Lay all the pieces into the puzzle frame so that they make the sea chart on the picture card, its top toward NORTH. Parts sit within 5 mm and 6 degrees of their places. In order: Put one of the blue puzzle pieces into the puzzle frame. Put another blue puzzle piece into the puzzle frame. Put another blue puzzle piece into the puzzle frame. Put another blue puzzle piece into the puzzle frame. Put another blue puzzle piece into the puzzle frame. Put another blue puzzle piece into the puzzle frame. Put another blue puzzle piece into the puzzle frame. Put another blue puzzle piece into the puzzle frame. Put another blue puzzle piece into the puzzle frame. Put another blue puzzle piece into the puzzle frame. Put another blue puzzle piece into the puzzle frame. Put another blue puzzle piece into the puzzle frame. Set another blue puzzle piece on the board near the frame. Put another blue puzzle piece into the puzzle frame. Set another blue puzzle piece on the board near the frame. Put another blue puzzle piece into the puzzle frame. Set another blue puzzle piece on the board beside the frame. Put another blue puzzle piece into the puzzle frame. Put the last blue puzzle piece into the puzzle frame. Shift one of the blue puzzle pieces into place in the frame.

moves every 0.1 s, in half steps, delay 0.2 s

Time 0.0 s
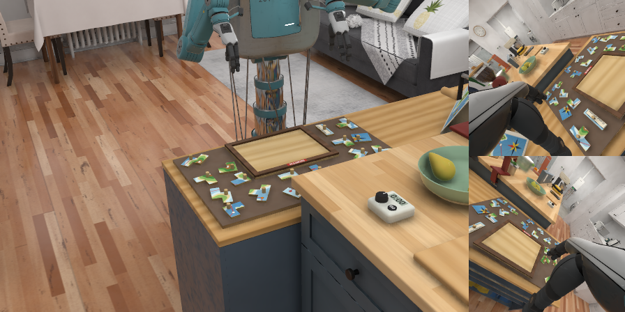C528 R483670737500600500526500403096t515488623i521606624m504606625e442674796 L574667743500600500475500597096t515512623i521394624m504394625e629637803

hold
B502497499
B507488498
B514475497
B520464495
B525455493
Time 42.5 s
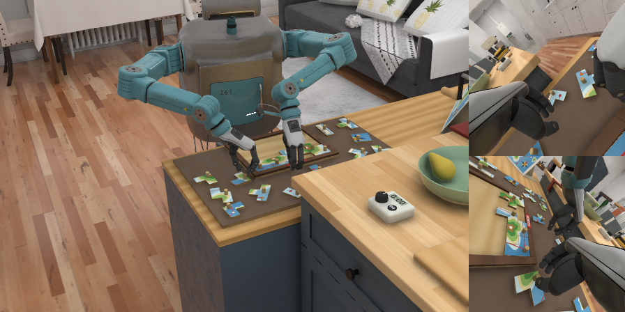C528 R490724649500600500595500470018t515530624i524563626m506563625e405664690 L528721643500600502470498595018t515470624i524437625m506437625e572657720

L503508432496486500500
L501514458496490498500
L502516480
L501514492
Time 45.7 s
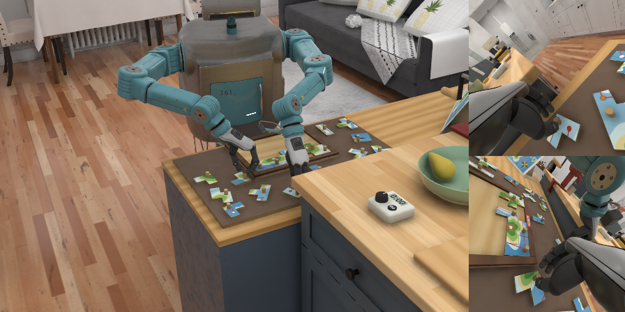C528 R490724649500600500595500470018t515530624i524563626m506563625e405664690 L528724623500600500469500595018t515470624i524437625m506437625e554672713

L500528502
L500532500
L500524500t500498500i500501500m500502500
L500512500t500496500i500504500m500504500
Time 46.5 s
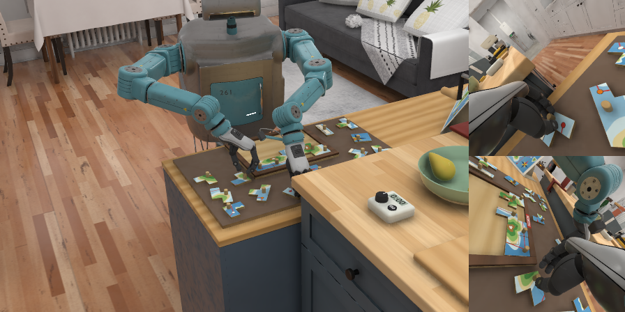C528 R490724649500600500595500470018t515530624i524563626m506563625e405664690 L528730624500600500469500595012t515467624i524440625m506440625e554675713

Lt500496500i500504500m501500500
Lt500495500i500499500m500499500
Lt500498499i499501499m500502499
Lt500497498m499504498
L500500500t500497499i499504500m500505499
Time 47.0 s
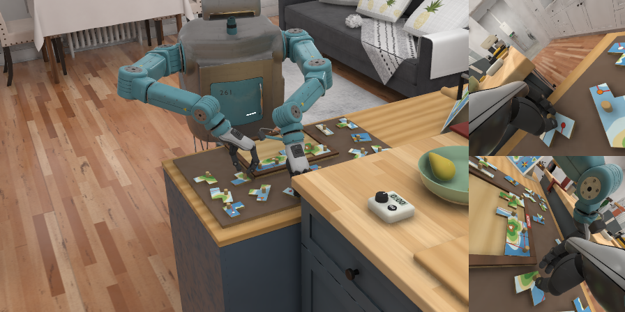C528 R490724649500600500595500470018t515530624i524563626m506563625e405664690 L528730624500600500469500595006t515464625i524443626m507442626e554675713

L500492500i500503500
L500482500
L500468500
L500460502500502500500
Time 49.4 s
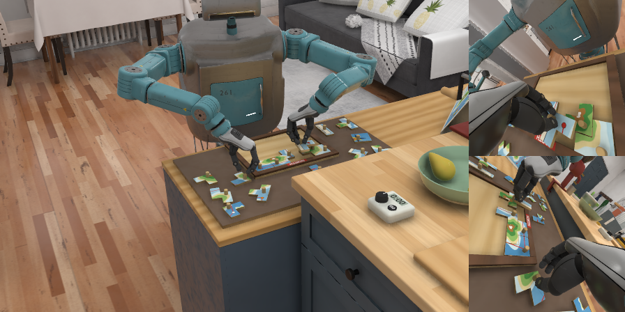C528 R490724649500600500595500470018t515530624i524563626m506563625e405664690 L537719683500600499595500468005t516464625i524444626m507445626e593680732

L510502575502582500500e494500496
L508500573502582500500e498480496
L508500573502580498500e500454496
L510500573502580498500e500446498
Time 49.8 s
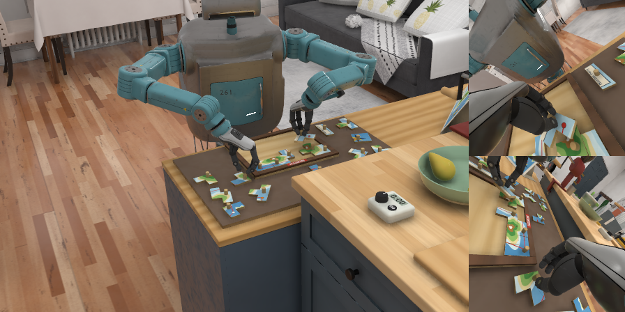C528 R490724649500600500595500470018t515530624i524563626m506563625e405664690 L539719700499600499556499417005t516464625i524444626m507445626e593679732

L509500569502574498500e496446498
L507504561502564498500e494450498
L507514541502546500500e498472500
L504522524502526500500
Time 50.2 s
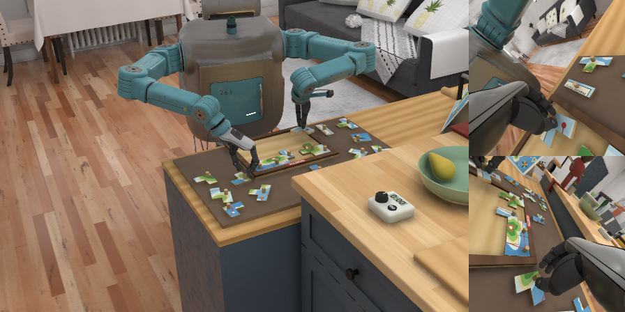C528 R490724649500600500595500470018t515530624i524563626m506563625e405664690 L541719715500600499504499400005t516464625i524444626m507445626e593669732

L501526510502510500500
L500526504
L500516500
L500506500500500500500
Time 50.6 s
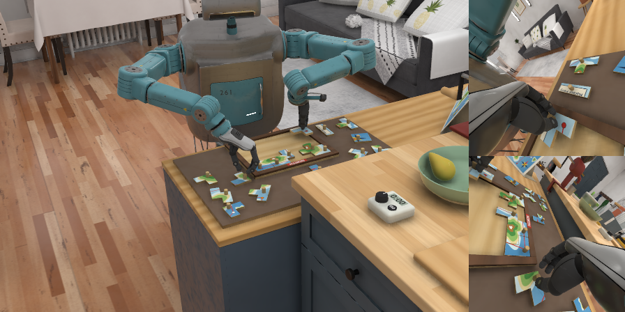C528 R490724649500600500595500470018t515530624i524563626m506563625e405664690 L542724719500600500487500401005t516464625i524444626m507445626e593667732

hold
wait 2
L498500500498502500500
L494502500496506500500
L496504500
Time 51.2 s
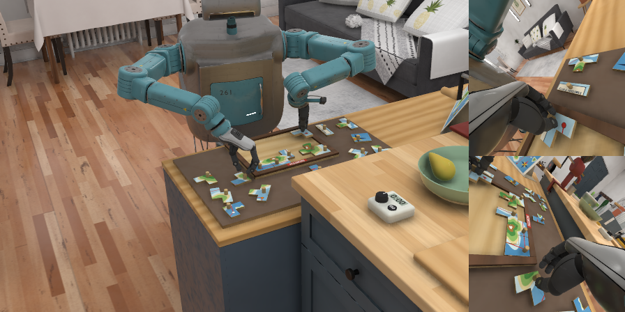C528 R490724649500600500595500470018t515530624i524563626m506563625e405664690 L542725719500600500487500401005t516464625i524444626m507445626e593668732

L498506500
L500508500
R500502500 L500508500
R500514500 L502508502
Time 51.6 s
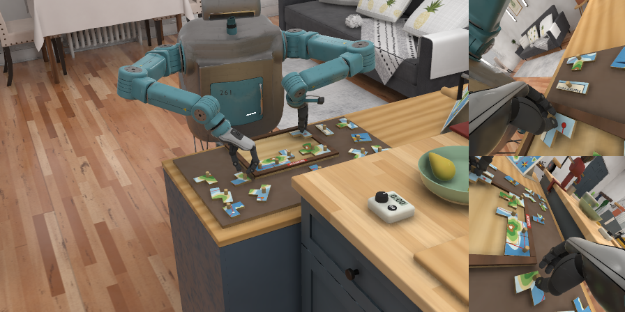C528 R490724649500600500595500470018t515530624i524563626m506563625e405664690 L541726719500600498484498401005t516464625i524444626m507445626e592668731

R498526498 L502508502
R498530500 L502506500
R500524500t500502500i499496500m500497500 L502504500t500496499i500501500m500502499
R500514500t500504500i499494500m500495500 Lt500499500i500501500m500501500
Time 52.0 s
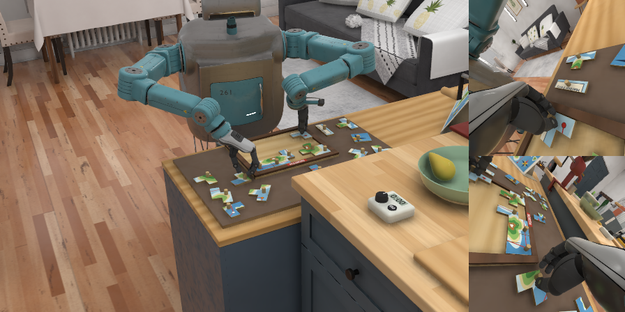C528 R490726649500600500595500470018t515530624i524563626m506563625e405666690 L541728720500600498484498401005t516464625i524444626m507445626e593669731

Ri500494500 Lt500501500i500499500m500499500
Rt500504500i500494500m500495500 L500502500t500501500i500498500m500498500
Rt500504500i500494500m500495500 Lt500502500i500497500m500497500
Rt500504500i500494499m501495500 Lt500503500i500497500m500497500
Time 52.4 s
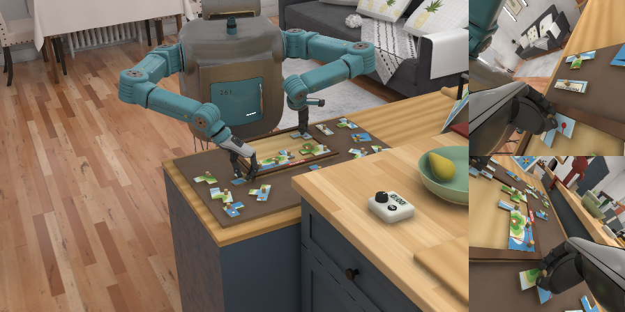C528 R490730649500600500595500470010t515533624i524558626m506559625e405668689 L541728720500600498484498401006t516465625i524444626m507444626e593670732

Rt500501500i500498499m500499499 Lt500506500i500494500m500493500
Rt500503499i499498499m500499499 Lt500507500i500493500m500492500
Rt500504498 Lt500506499i500493500m500493500
Lm500498500
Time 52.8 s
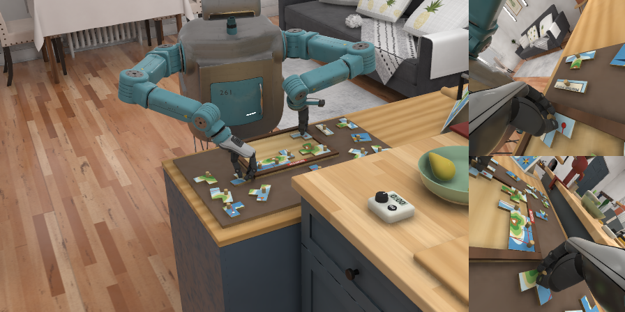C528 R490730649500600500595500470005t515535625i524553626m507556626e405668689 L542728720500600498484498401010t516467625i524442626m507442626e593670732

R500498500 L500500500t499501499i500497500m500501500
R500490500 L500492500t500498500
R500480500 L500480500t500497500
R500468500 L500470500i500502500
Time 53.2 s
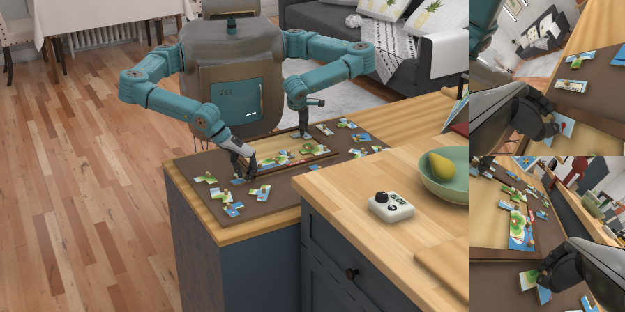C528 R490730649500600500595500470005t515535624i524554626m506556626e405668689 L541728720500600498484498401023t515473624i524435625m507435626e593670732

R502460502500502500500 L502468500500498500500
R506458506500510500500e498466504 L514476495500488500500e511482513
R509466515500522500500e500454506 L533484491500476500500i500501500
R518478527500540502500 L557492484500458500500i500501500
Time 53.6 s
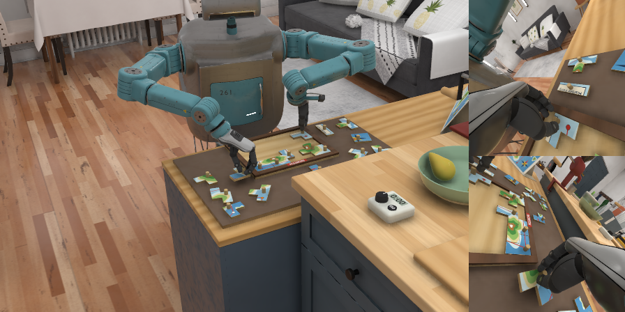C528 R490724649500600500595500469005t515536624i524554626m506556626e405665690 L542723720500600498485498401019t516470624i524435625m507436625e593667732

R523490538500554502500e515448507 L576498478500442500500
R527496544500564500500e524470502 L590500473502430500500
R528500546500570498500 L597500472502426500500
R530500547500574498500 L601500470500424500500
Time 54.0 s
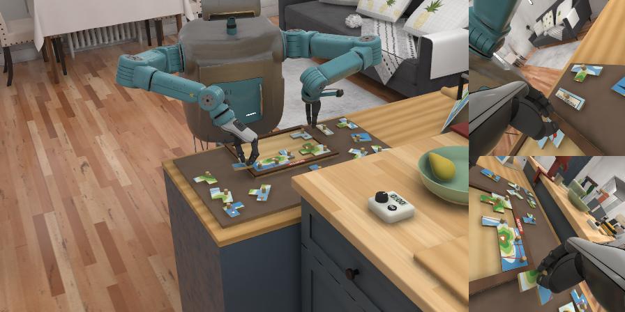C528 R493719654499600500584501446005t515536624i524554626m506556626e406655691 L552721716500600498513498401019t516470624i524437625m507436625e601666740

R532498547500576500500 L603502472500422500500
R532498547500576500500e588476501 L596502473500426500500
R530498547500574500500 L586500475500434500500
R530500549500574500500t501503500m500498499 L564504481500452498500
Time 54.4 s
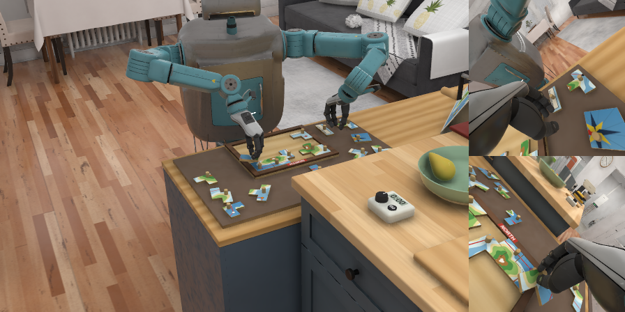C528 R499719664500600500546501411005t515536624i524554626m506556626e417651690 L573721710500600500564500423019t516470624i524437625m507436625e609668754

R530502549500574500500 L539512489500470498500
R529502544500568500500e597500520 L518516495500486498500
R525500540500562500500e583510519 L506516498e502500504
R520508532500548500500e560532509 Le500496500
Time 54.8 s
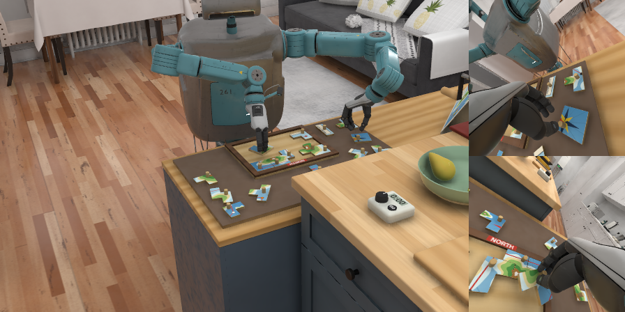C528 R505719674500600500494500400005t515535624i524554626m506556625e437649692 L587722706500600501587500451019t516470624i524437625m507436625e612669759

R512522521500530500500e534548499
R505528508500514502500e516546495 L498500500
R502528502e506536494
R500518500500500500500e500520496
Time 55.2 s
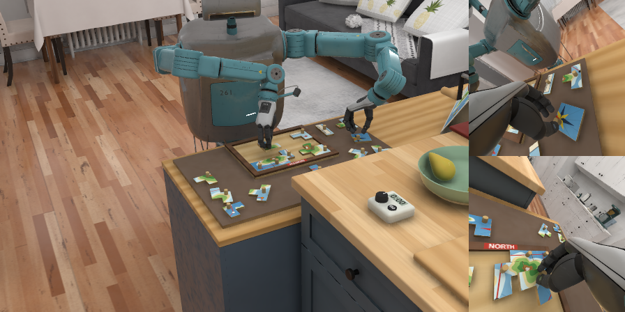C528 R510721681500600500460500408005t515535625i524554626m506556625e450654694 L588724706500600500588500453019t516470624i524437625m507436625e612669760

R500508500e498510498
hold
hold
R500502500
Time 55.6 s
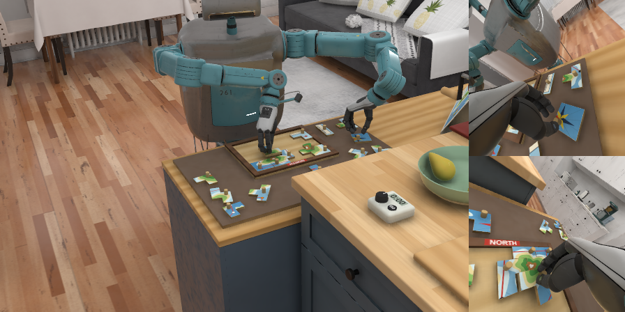C528 R510724681500600500458500409005t515535625i524554626m506556625e451659693 L588724706500600500588500453019t516470624i524437625m507436625e612669760

hold
hold
R496504498502496496500
R494508498503494492500
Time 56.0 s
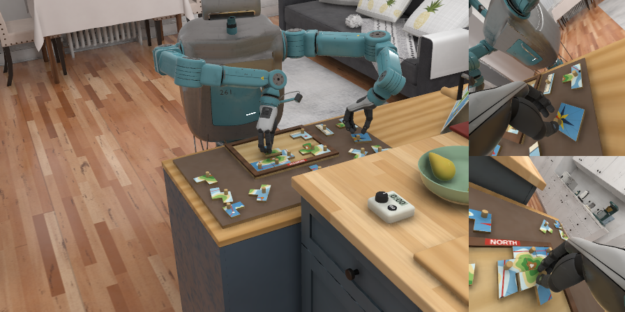C528 R510725681500600500459500409005t515535625i524554626m506556625e451660693 L588724706500600500588500453019t516470624i524437625m507436625e612669760

R494508498502496494500
R498506500
R500506500
R500508500 L500502500
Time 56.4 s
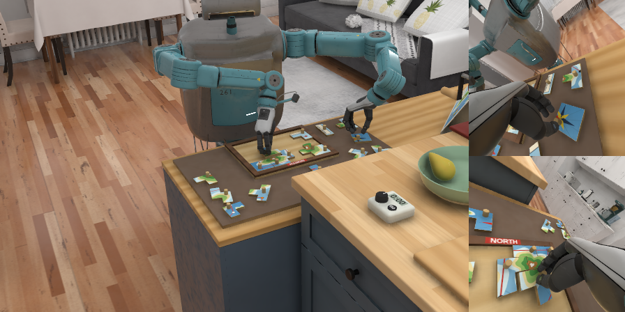C528 R509726681503600501461503408005t515535625i524554626m506556625e448660692 L588724706500600500588500453019t516470624i524437625m507436625e612669760

R502508498 L502514498
R504508498 L504526498
R504506498 L502530498
R504506500t500503499i500499499m500499499e500512498 L500524500t500498500i500502500m500503500
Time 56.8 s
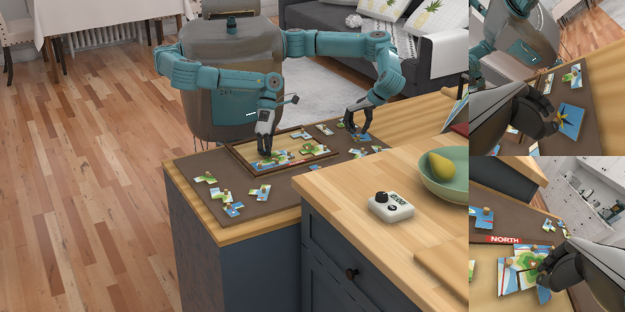C528 R509727681503600501461503408005t515535625i524554626m506556625e448661692 L588724706500600500588500453019t516470624i524437625m507436625e612670759

Rt500501500i500499500m500499500e498512498 L500512500t500496500i500505500m500505500
Rt500499500i500501500m500501500 Lm500506500
Rt500498500i500502500m500502500 Lt499497500i500505500m500506500
Rt500498500i500503500m500503500 Lt499497500i500505500m500506500
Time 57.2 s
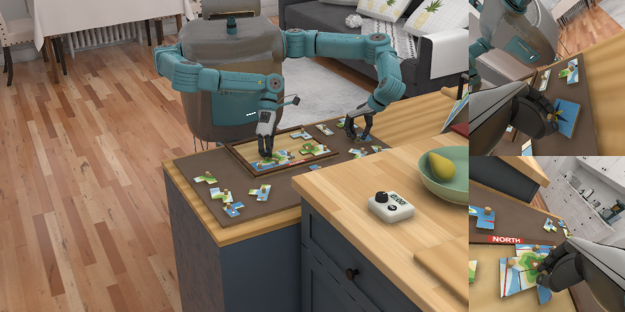C528 R510728680503600501461503408005t515535624i524554625m506556625e448663692 L588730706500600501588500453017t516469624i524438625m507438626e612672759

Rt500497500i500503500m500503500 Lt500497500i500505500m500506499
Rt500494500i500508500m500506500 Lt500499501i500506500m500501500
Rt500497500i500511500m500507500 Lt500498499i499501499m499502499
Ri500511500m500506501 Lt500496499i499501499
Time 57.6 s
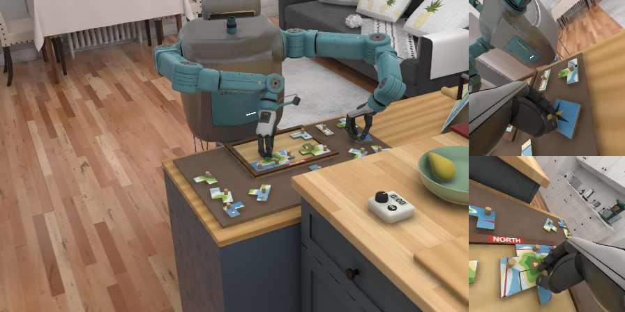C528 R510728681503600501461503408009t515533625i524555625m506558625e448663692 L588730706500600500588500453006t515466624i524444626m507445626e612671759

Ri500508500m500504501 Lt501494498i499501499m500505499
R500500500 Li500503499m500504499
R500492500i500502501 L500492500
R500482500t500504499i500501500m500501500 L500482500t500495499
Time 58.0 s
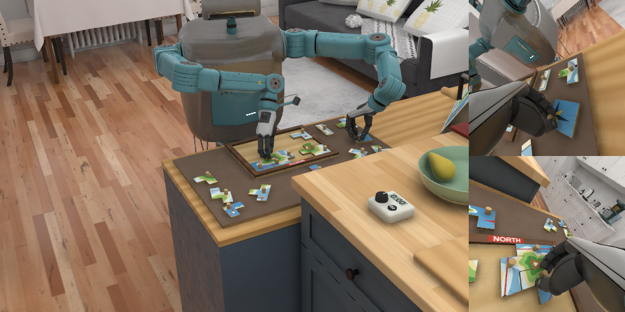C528 R510728681503600501461503408020t515530625i523566625m506564625e448663692 L588730706501600500588500453005t515465624i524445626m506446626e612671759

R500470500i500499500m500498499 L500468500
R498466498500498500500 L496460500500498500500
R492472495500488500500t500498500i500496500m500498500 L482458499500490502500
R483482491500476500500 L462464497500478502500
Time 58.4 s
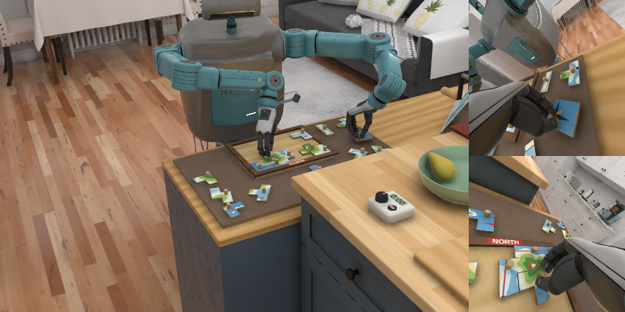C528 R510725681503600501461503408019t515532624i524568625m506565625e448661692 L588726706500600500588500453004t515465624i524445625m506447626e612670759

R469490484500456500500t500499500i500501500m500501500 L426476494500456500500e508488525
R458498477500438500500t500503500i500501500m501500500 L396490492500438498500e510490529
R450500474500428500500m500499500 L380496491500430500500e508496525
R448500474500426500500m500499500e382494495 L377500488500428502500e505496518
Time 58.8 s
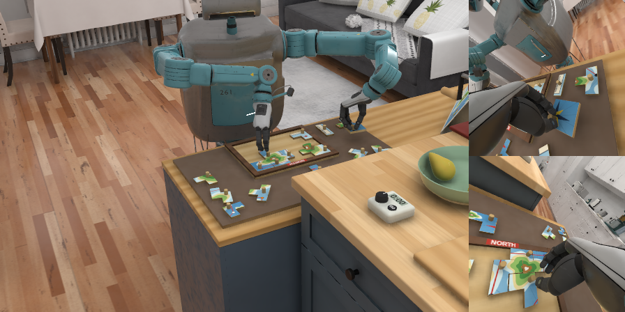C528 R507721679503600502478502402018t515531624i524565625m506563625e440658690 L580719705500600500595500468004t515465625i525445625m506447626e613668762

R450498474498426500500t500497500i500499500e381498505 L377500488498426502500e502490506
R450500474498426500500i500497500e389506511 L378500490498428502500e493484489
R454502474500432500500 L388500491498434502500
R460500477500440500500 L398500492500440502500
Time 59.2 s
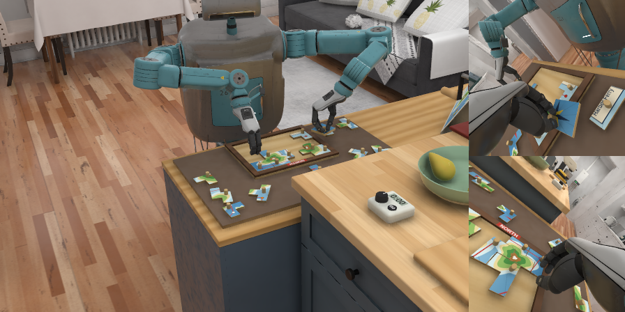C528 R496720673501600502531502405016t515534624i524566625m506563625e416657689 L555719703502600500598498519004t515465624i525445625m506447626e614666765

R462502479500444502500 L404500492500444502500
R462502479500444502500 L406500493498446502500
R461500481500444500500 L408500493498448502500e454496418
R460500479500440500500 L402500490498442502500e434518396
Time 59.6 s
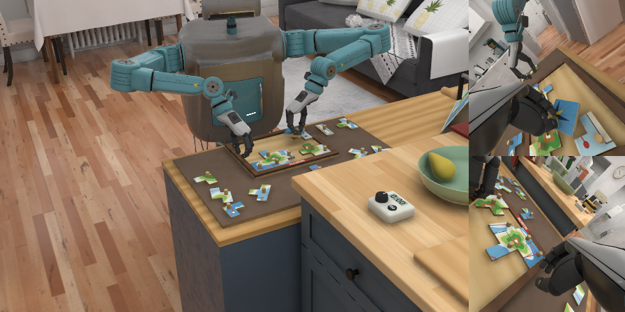C528 R487721669500600502570502428017t515531624i524563625m506563625e398659693 L533719701502600501580498560004t515465624i525445625m506447626e610661756

R456500474498434500500 L390500489498436502500e403516376
R452500472498430498500 L389498489498434502500e377502376
R450500474500426498500 L394498492498438502500e364492393
R450500474500424500500 L418506494498452502500e384498425
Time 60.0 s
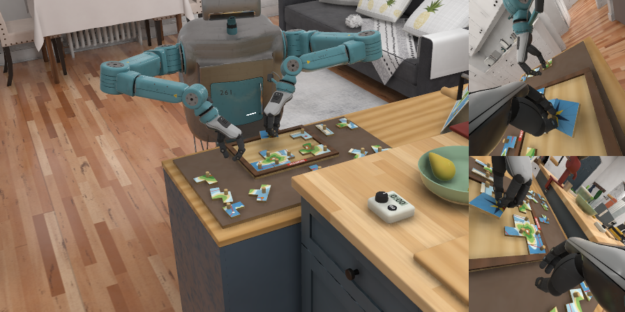C528 R479721664499600501593502464017t515530624i524563625m506563625e389663696 L513719700501600501549499587004t515465624i525445625m506447626e596662736

R452500474498424500500 L448522496500468502500e419510456
R456500476498428498500 L476528496500484500500
R460500479500434498500 L492528499
R467506485500448500500 L500520500
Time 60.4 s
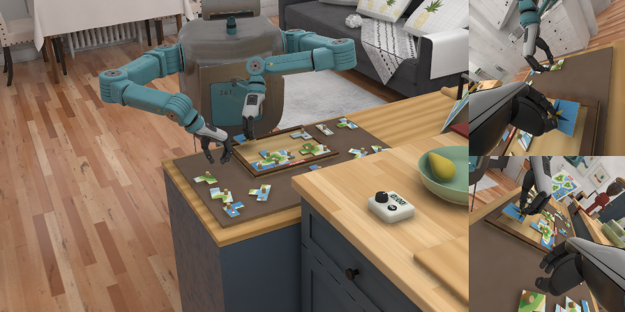C528 R468721658499600500599501516017t515530624i524563625m506563625e389669695 L495721698500600500516500599004t515465624i525445625m506447626e572662719

R481512490498468502500
R490516495498484502500
R496516498500494502500 L500500502
R500514500
